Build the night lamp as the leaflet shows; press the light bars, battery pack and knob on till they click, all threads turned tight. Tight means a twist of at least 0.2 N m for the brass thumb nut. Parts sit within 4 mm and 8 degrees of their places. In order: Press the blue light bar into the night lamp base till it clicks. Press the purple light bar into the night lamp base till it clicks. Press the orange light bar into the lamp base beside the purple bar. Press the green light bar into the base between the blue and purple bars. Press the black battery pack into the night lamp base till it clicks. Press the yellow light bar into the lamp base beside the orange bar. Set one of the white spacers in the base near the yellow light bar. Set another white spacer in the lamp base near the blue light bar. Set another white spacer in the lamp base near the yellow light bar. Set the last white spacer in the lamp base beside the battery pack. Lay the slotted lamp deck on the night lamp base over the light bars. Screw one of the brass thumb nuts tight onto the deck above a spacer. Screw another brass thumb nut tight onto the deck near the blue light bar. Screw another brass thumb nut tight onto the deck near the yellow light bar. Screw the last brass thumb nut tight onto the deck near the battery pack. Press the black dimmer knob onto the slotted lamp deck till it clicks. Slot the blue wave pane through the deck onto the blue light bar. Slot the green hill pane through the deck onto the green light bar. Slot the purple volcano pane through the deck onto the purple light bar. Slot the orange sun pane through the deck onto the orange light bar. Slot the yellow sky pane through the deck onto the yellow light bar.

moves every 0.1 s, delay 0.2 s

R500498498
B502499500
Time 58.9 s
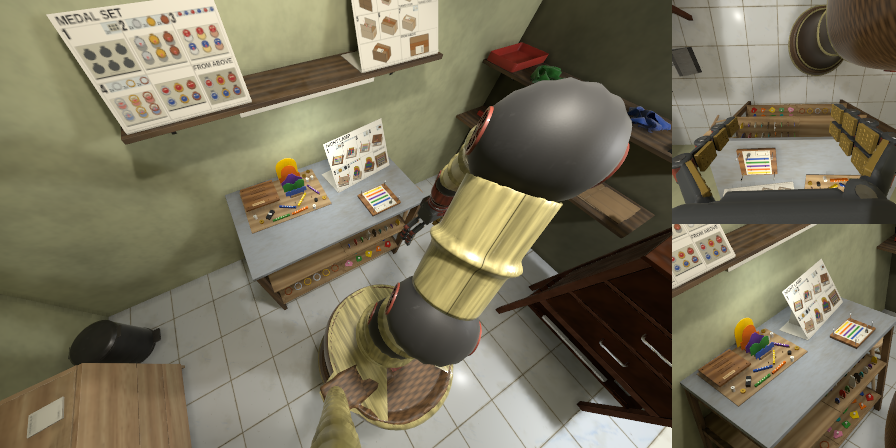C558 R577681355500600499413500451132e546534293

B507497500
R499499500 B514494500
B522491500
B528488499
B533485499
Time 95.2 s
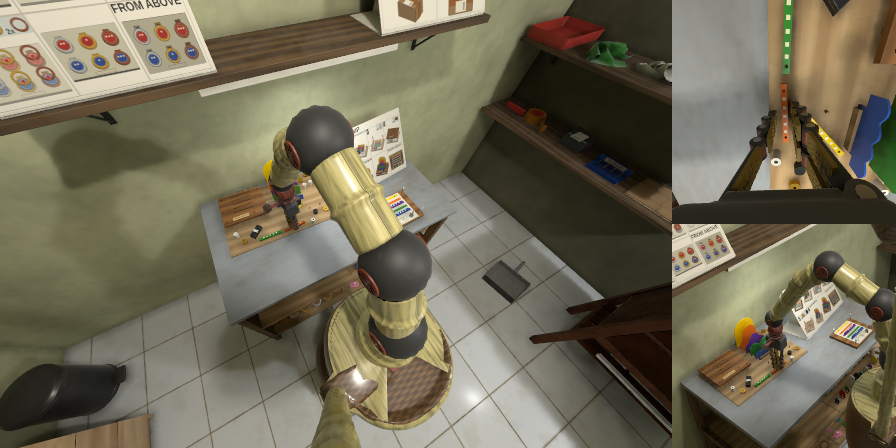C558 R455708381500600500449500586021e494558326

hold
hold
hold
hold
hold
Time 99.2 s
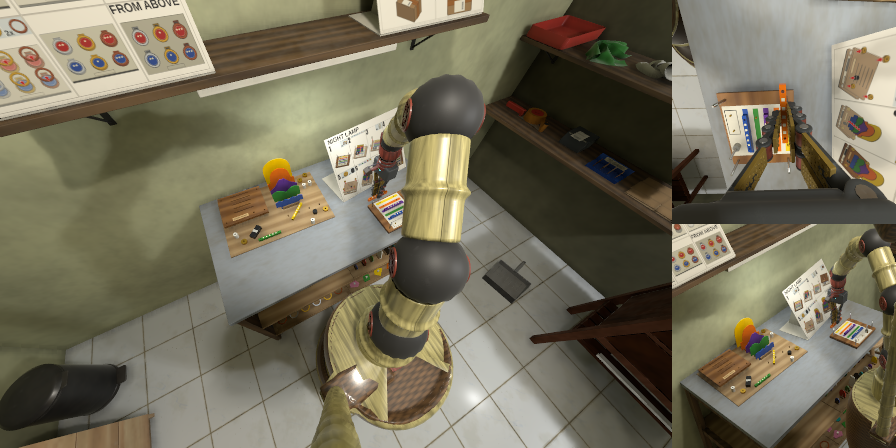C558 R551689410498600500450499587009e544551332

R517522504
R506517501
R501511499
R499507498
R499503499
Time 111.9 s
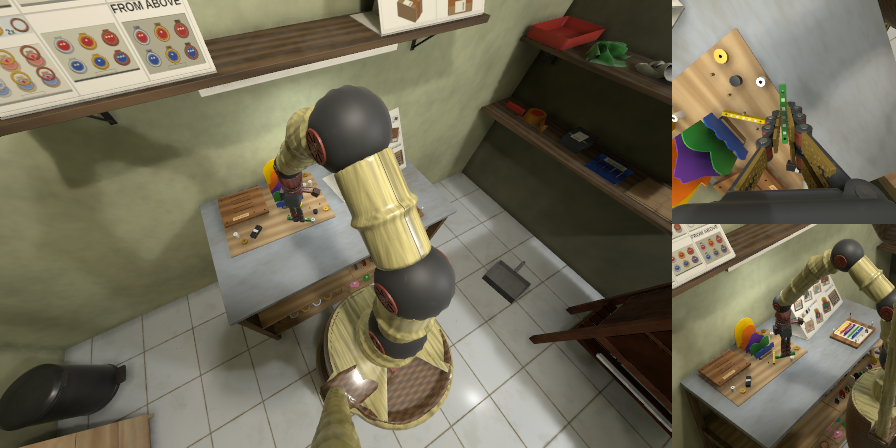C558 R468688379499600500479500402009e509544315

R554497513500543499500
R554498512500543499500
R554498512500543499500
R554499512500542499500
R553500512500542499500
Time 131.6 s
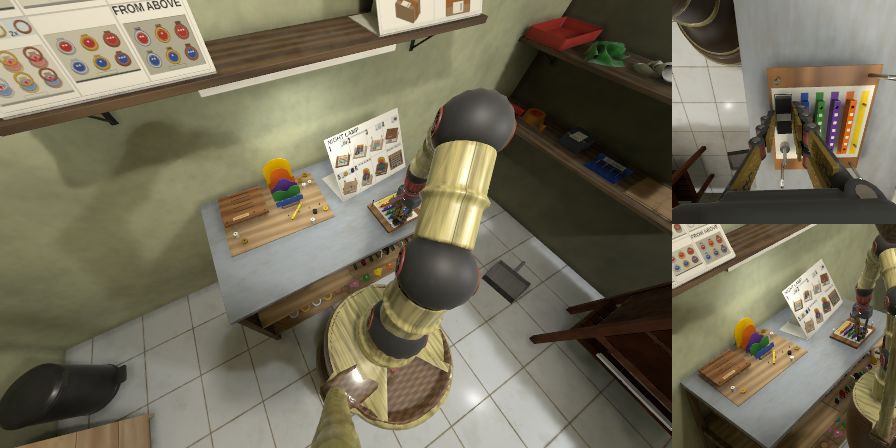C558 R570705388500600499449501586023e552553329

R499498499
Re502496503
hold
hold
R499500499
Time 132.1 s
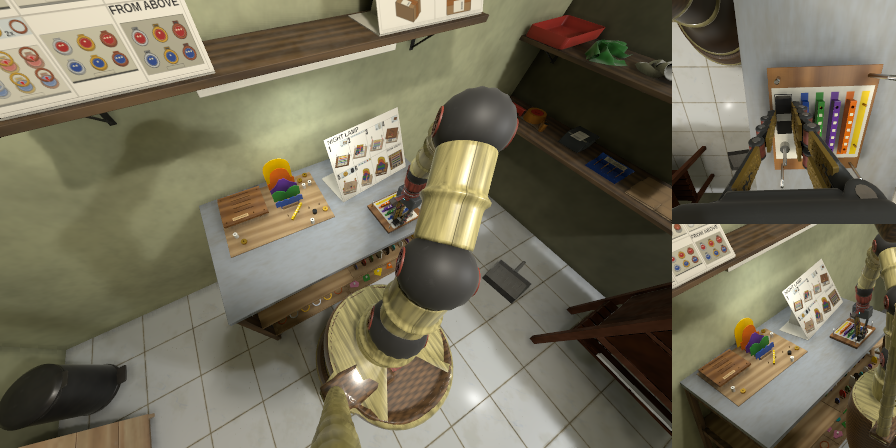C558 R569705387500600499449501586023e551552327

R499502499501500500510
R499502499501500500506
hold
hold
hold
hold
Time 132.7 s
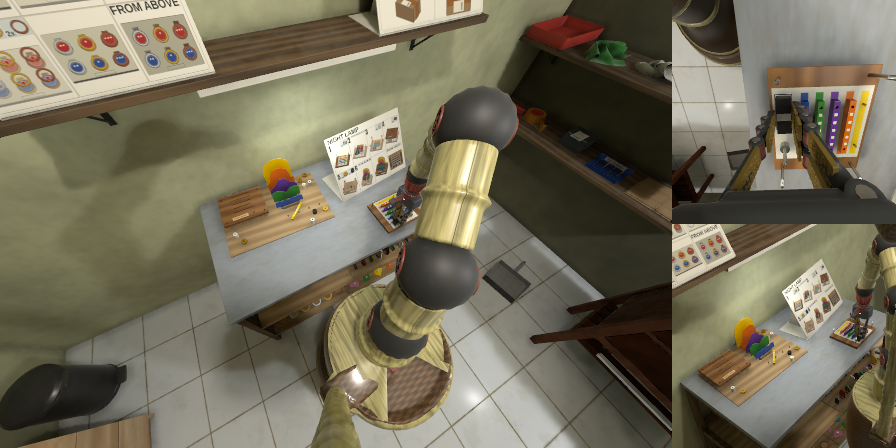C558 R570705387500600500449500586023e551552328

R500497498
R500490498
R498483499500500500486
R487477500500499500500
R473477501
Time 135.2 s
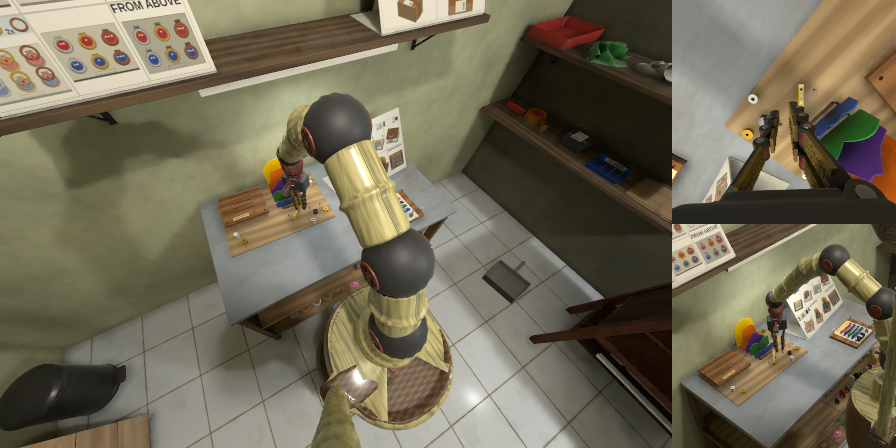C558 R461694397501600500406501533015e500555328

R497507500
R500505500
R501502500
hold
hold
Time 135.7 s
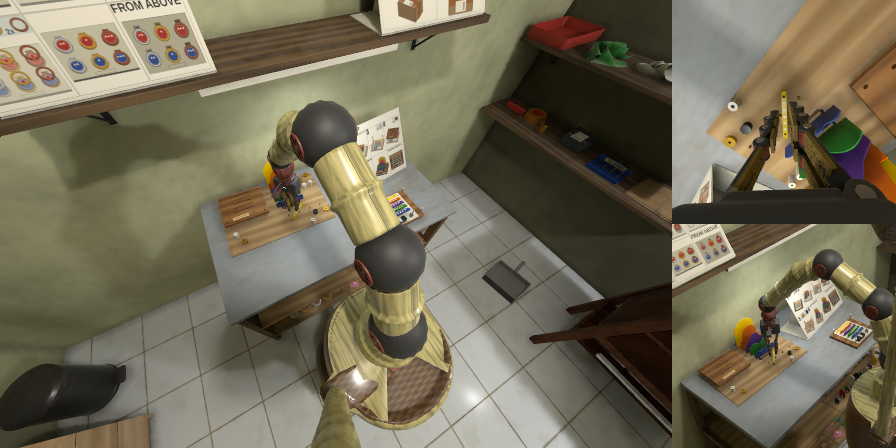C558 R454698397501600500405501533015e496559331

hold
hold
R503499500
hold
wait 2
R501507499
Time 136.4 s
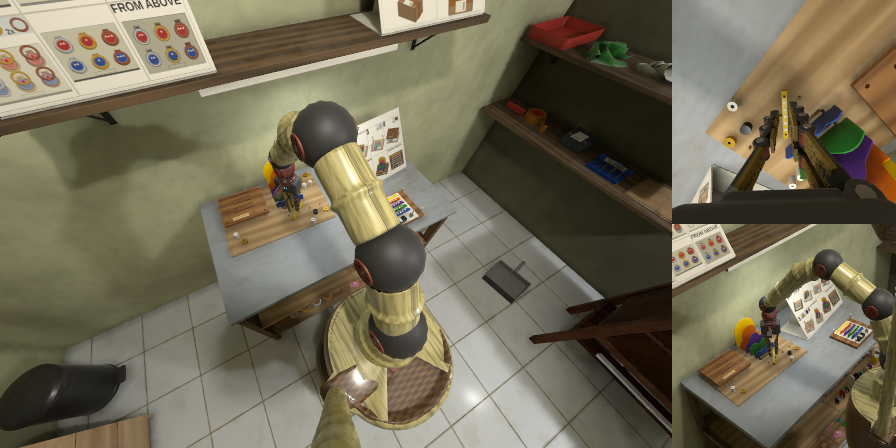C558 R454699398500600500405501533015e496559331

R501515499
R501519499
R501515500501500501500
R502512498
R502507499
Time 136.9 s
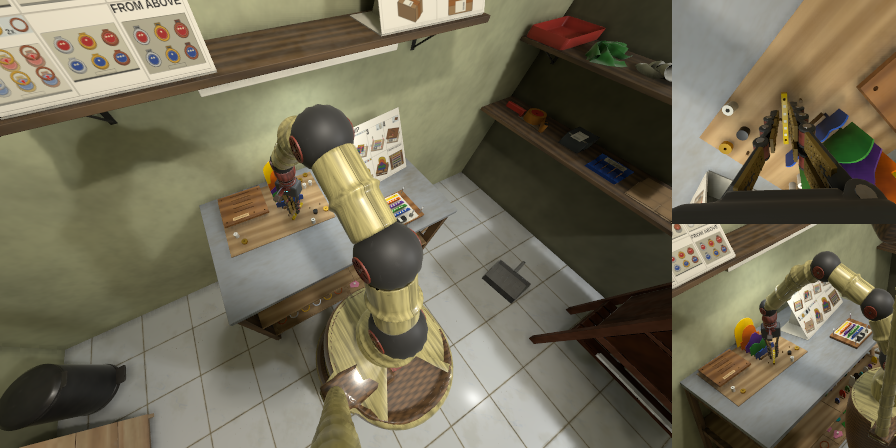C558 R454704398501600500405501533015e495562333

R501502499
hold
R501498500500500500485
hold
hold
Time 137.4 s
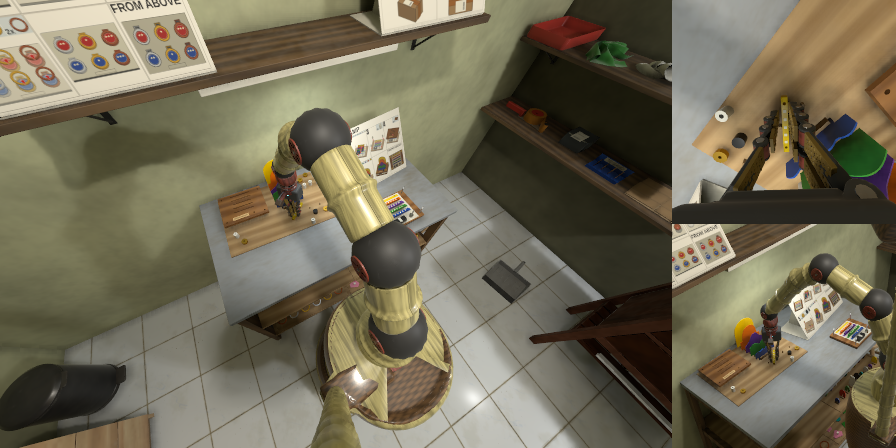C558 R454708397500600500405500533015e494564334

hold
hold
hold
hold
hold
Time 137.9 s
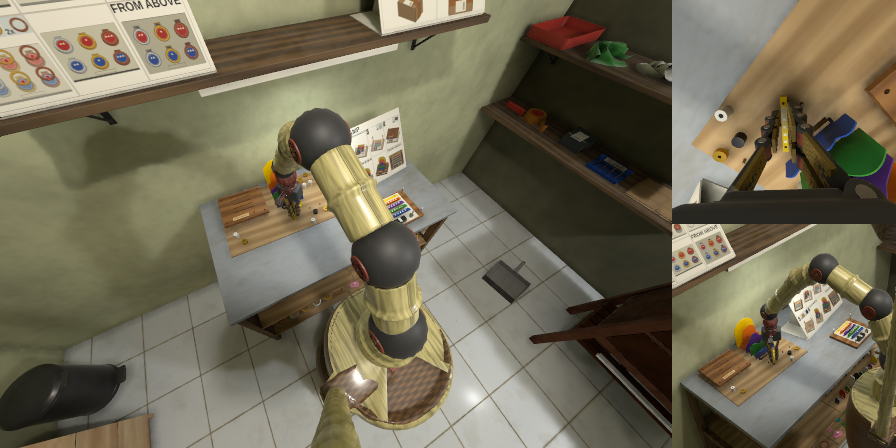C558 R454708397500600500405500533010e494564334

hold
hold
R502498499
R502495499
R502490499
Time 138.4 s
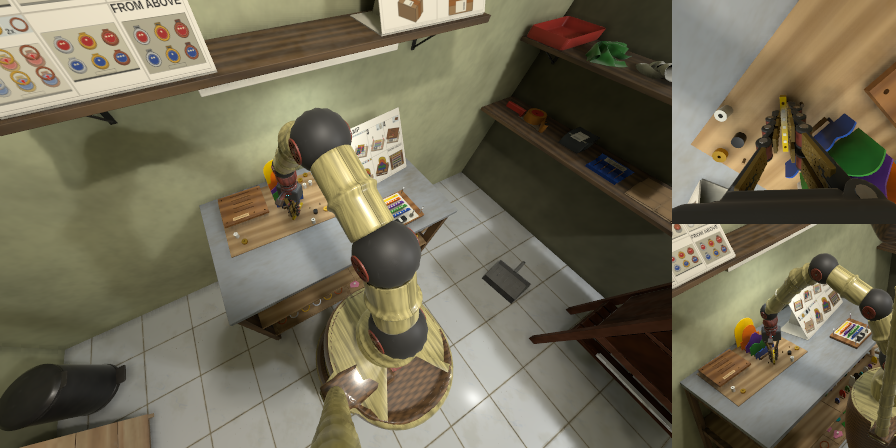C558 R454708397500600500405500532009e494564334

R502485499
R502484499
R501486499
R501489500
R501493500
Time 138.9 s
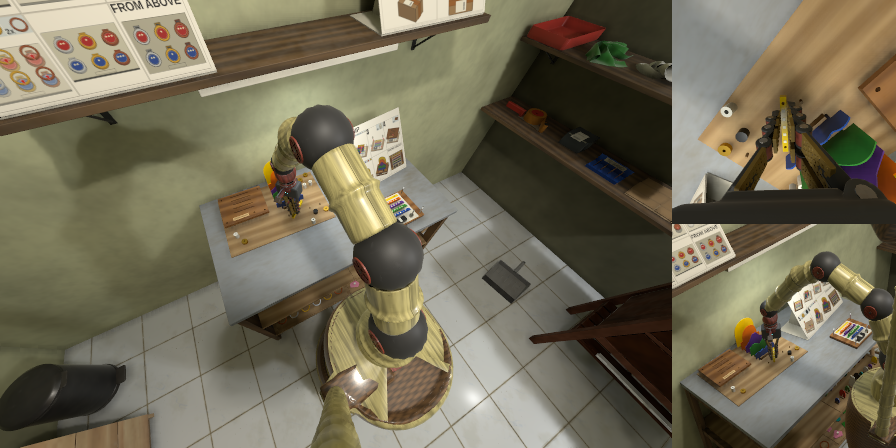C558 R454703397500600500405500533009e495561332

hold
hold
hold
R503487500
R508476501500501500500
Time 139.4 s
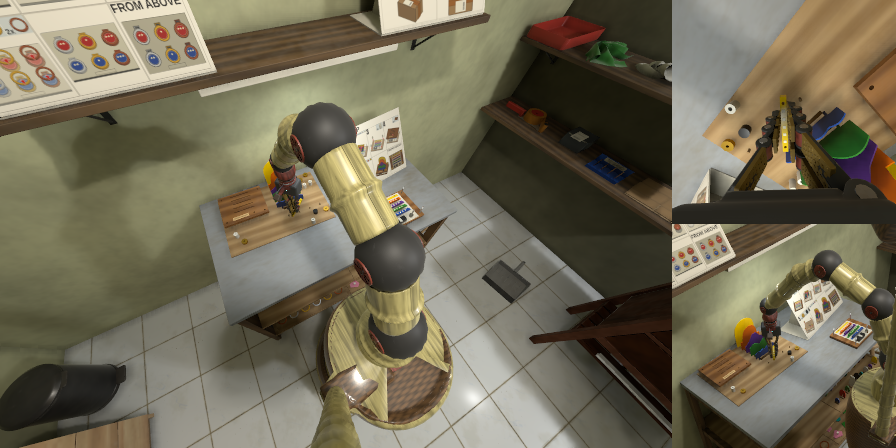C558 R454701397500600500405500533009e496560331

R521466503500502500500
R536465505500504500500
R548469508500507500500
R555478509499510500500
R558485510499512499500
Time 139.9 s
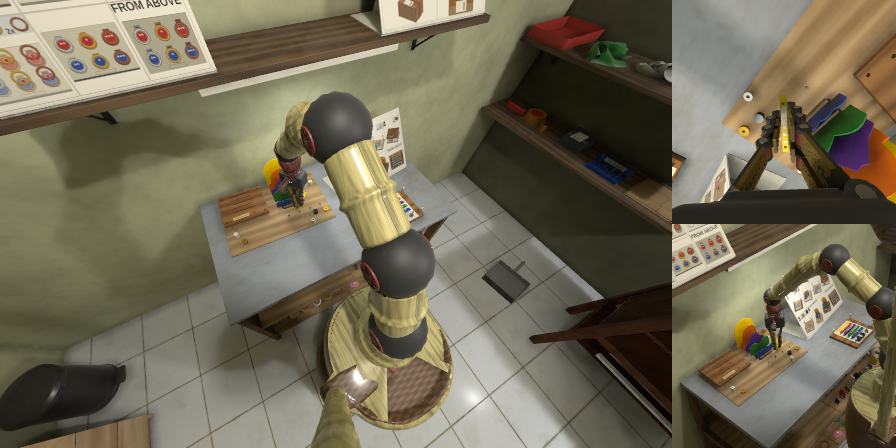C558 R463689399500600501407499536009e503552327

R560490511500514499500
R561493511500514499500
R562496510500514499500
R561498510500514499500
R561499510500514499500
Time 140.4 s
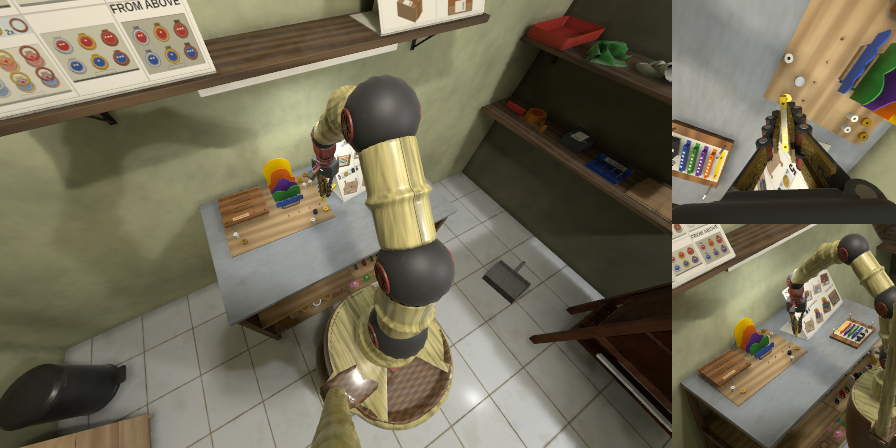C558 R496681405499600500419499558009e521547325

R561501510500514499500
R561503510500514499500
R560507510500514498500
R559510510500513498500
R557517509501511499500
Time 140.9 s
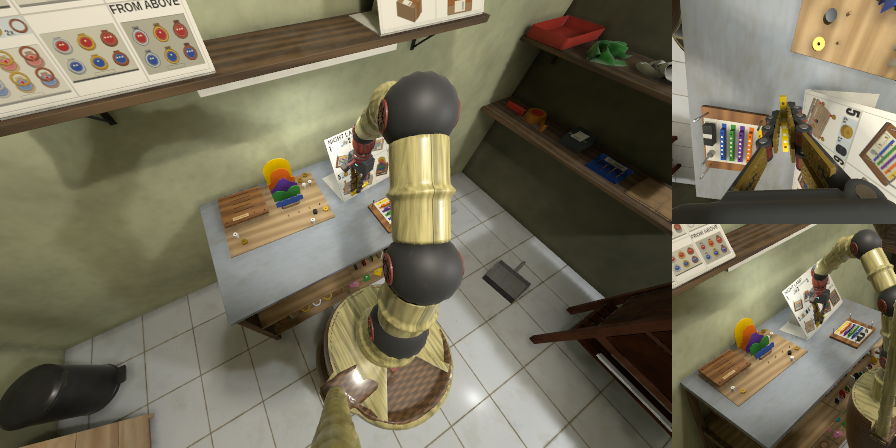C558 R525682410499600500435499576009e531547328

R552523509501509499500
R539528505
R524528503501502498500
R511523501
R504516500500501499500
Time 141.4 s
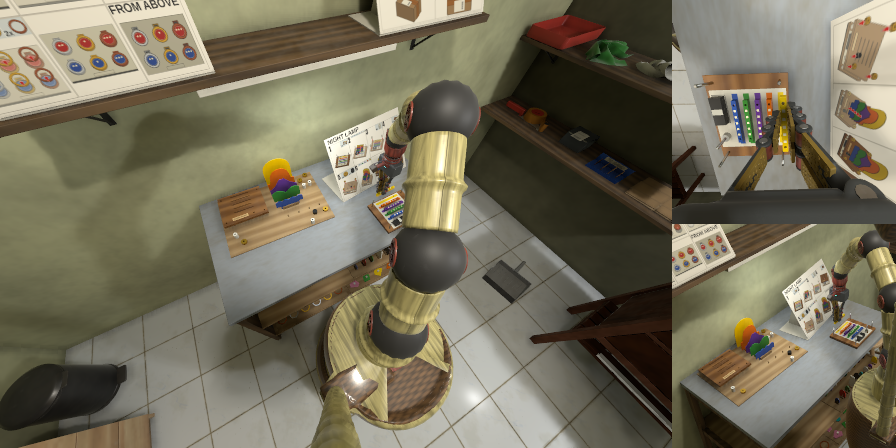C558 R554694415499600499449500586009e544556337

R500510499
R500507499
hold
R500499499
R499498499501500500500
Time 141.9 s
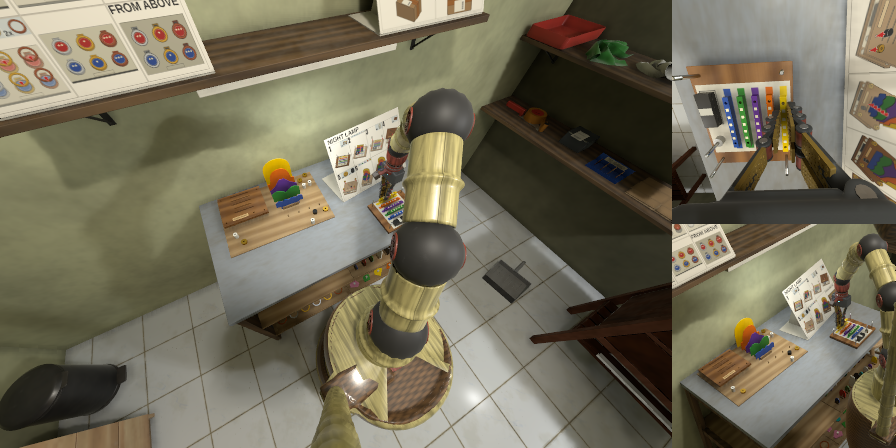C558 R556702416500600499451501587009e545559340

hold
hold
hold
hold
R499498498
R498498498
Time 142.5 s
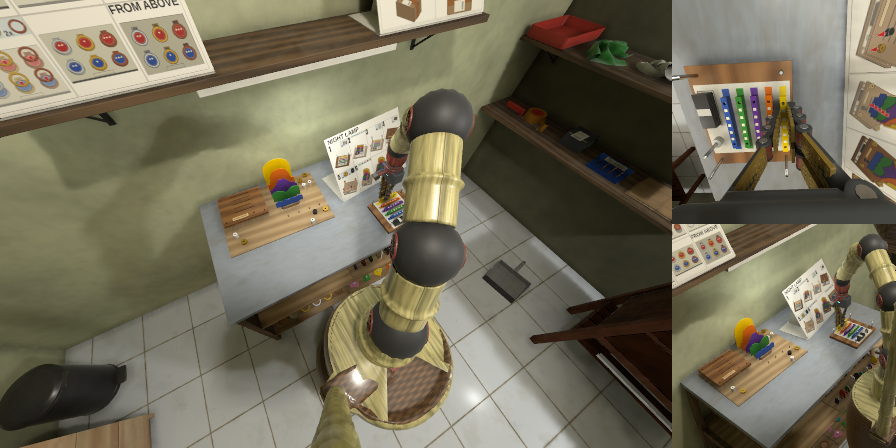C558 R556702416500600500451500587009e545559340

hold
hold
hold
R501499499
R501500500
R501500500
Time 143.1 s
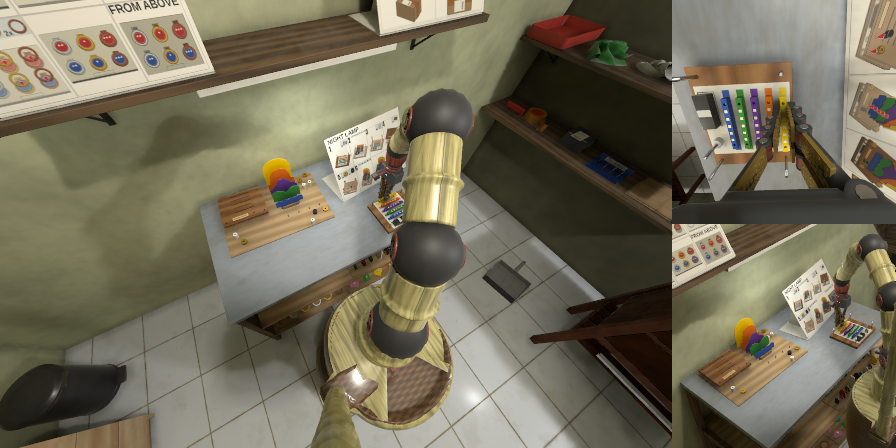C558 R556702416500600500451500587009e545559340

R500500499
R500500498
R499501498
R499501499
R500501499
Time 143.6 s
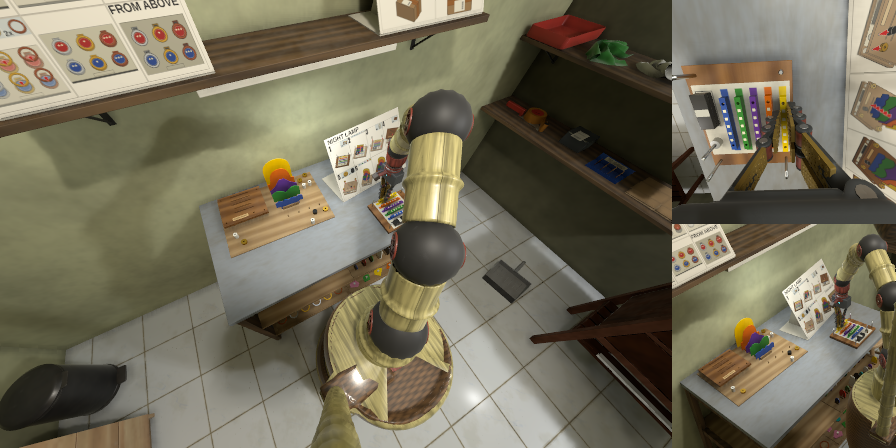C558 R556703416500600500451500587009e545560341

R500502499
R500503498
R499505498
R499507498
hold
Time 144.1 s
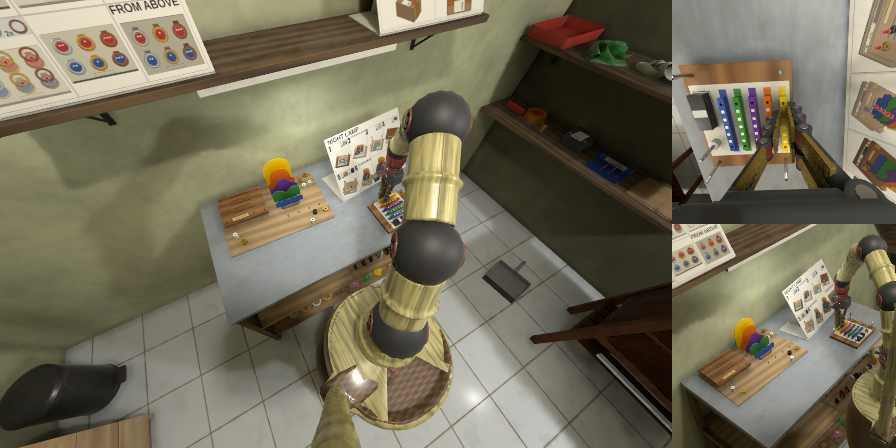C558 R556704416500600500450500587009e545561342

hold
R500504498
R500500497
R500496497
R499493497
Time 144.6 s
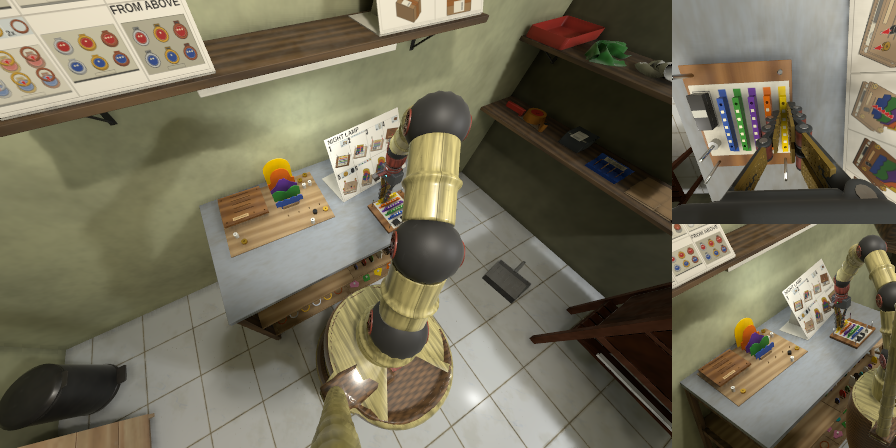C558 R556704417500600500450500587009e545561343

R499491498
R499492498
R500495499
hold
hold
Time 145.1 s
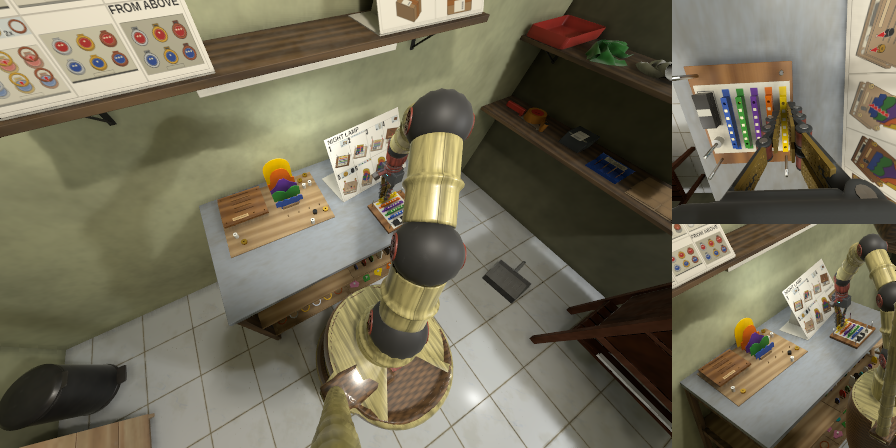C558 R556702416500600500451500587009e545559340

hold
R500500499
R500502499
R500502498
R499501498
